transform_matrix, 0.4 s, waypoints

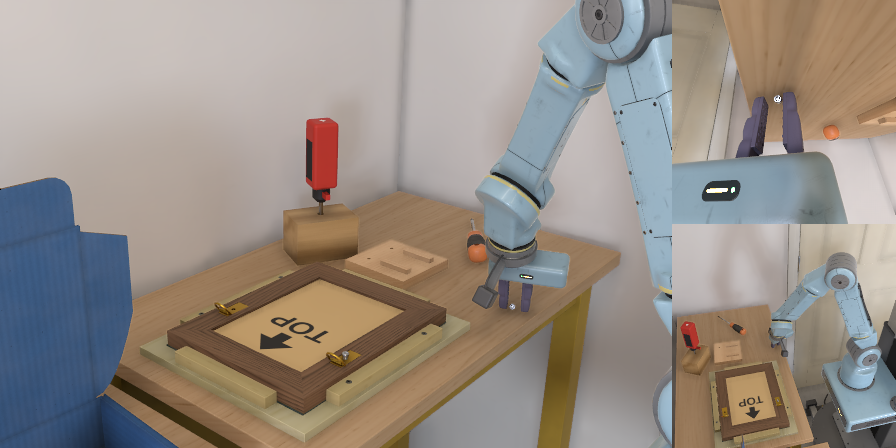R 400 -174 3, 11 -29 -95, 93 37 0, 19. Camera -101 826 543, 59 -72 -37, -77 -64 2
matrix: -0.349 0.931 0.110 0.400 0.884 0.366 -0.292 -0.174 -0.312 -0.004 -0.950 0.003; gripper: 0.019

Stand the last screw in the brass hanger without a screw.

matrix: -0.349 0.931 0.110 0.398 0.884 0.366 -0.292 -0.176 -0.312 -0.004 -0.950 -0.002; gripper: 0.000
